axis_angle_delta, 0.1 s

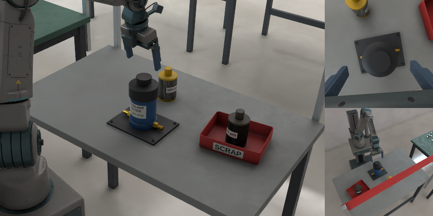R 555 76 250, 22 1 -98, 8 -100 0, 110. Camera -358 -928 959, 59 59 -55, 72 -69 4

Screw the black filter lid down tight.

position: -0.4 -0.1 1.6; rotation: 0.07 -1.00 0.00 9.7
